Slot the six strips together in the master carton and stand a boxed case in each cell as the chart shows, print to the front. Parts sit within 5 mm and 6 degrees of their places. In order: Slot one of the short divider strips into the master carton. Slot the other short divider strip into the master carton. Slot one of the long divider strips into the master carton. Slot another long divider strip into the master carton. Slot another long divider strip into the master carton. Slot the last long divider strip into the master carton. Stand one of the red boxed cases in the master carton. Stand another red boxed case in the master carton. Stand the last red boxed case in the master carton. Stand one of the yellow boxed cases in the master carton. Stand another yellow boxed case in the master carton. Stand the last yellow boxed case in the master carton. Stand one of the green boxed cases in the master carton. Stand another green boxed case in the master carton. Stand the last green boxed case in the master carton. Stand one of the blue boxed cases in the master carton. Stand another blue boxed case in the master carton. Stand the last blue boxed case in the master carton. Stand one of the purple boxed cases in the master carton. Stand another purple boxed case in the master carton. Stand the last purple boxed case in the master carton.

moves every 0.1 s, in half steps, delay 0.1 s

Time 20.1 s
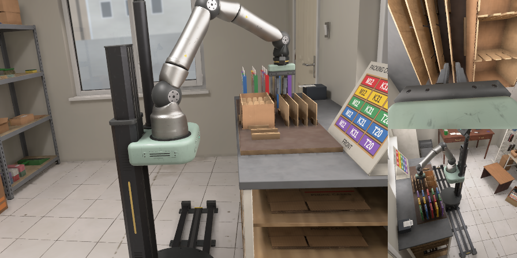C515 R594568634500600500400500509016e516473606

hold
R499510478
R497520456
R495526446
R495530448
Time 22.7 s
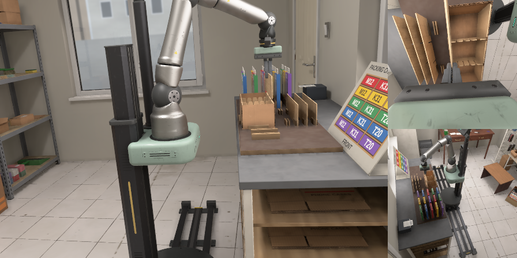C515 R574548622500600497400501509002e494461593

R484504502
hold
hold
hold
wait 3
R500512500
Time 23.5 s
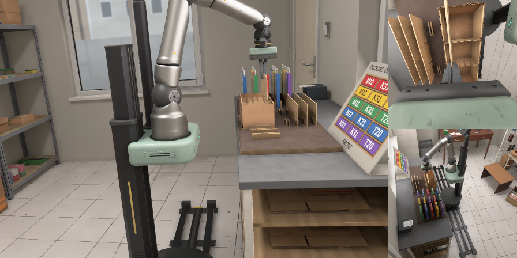C515 R572549623500600497400500509002e493460592

R500522502
R500518504
R500510506
R500512504
R500518502
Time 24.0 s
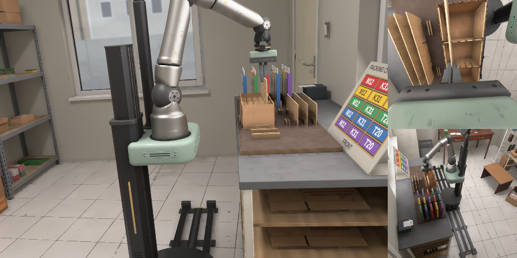C515 R572553624500600497400500509002e494461594

R500526500502500500500
R500532496504500500500
R500538496504500500500
R500544496504500500500
R500544498
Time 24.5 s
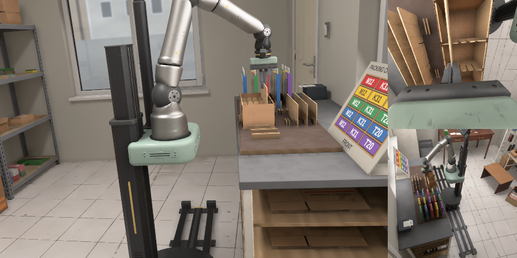C515 R572561623500600499400500509002e497462595

R500542498
R500544500
R498548500
R500538500
R500524500
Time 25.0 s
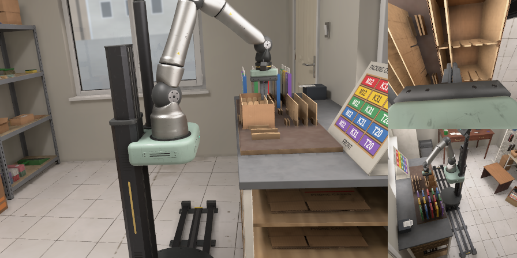C515 R572574623500600500400500509002e502464598

R500512500
R500504500
hold
hold
R500504500500500500514
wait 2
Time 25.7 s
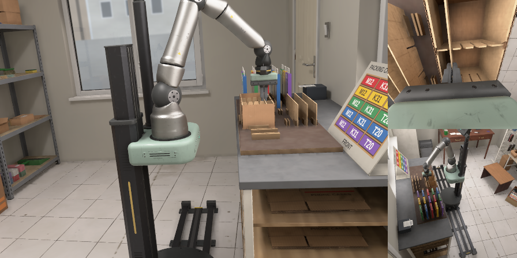C515 R572576623500600500400500509015e503465599

hold
R500486500
R500464500
R504448502
R510444504
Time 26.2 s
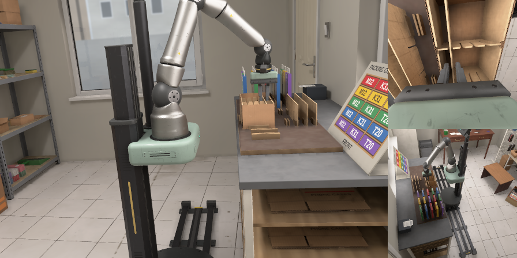C515 R572573623500600500400500509016e501464597

R530456509
R556476517
R579496526
R589510530
R583518528
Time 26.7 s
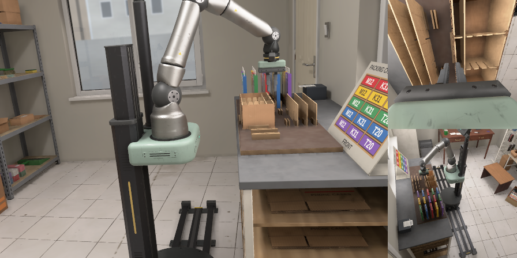C515 R586564627500600500400500509016e511469602

R573522524
R558518518
R538512513
R520508507
hold
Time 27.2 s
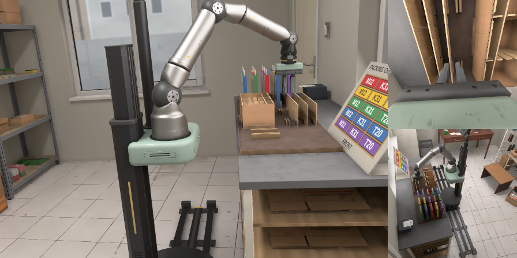C515 R602568633499600500400499509016e522477607

R502500500
hold
hold
hold
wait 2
R497510478
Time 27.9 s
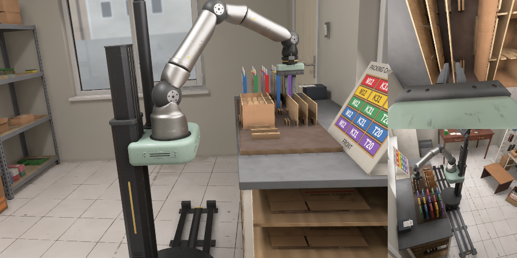C515 R603568633500600500400500509016e522477607

R495520456
R495526446
R495530448
R497530464
R498524484
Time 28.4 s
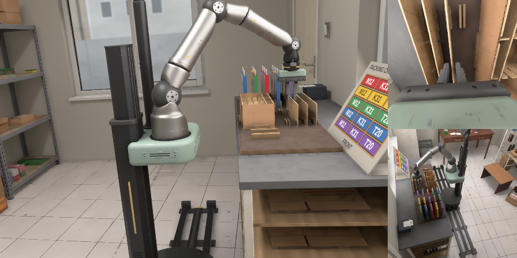C515 R601575621500600500400500509016e523476603

R498514496
hold
hold
R500500500500500500484
hold
hold
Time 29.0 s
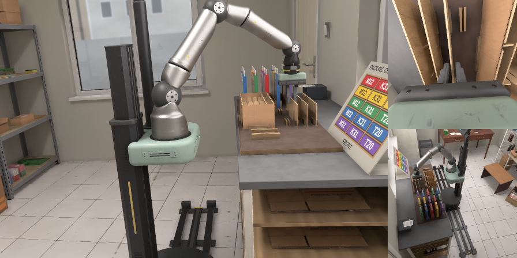C515 R601577620500600500400500509002e523476603

hold
hold
hold
R500474500
R498444502
R488422502
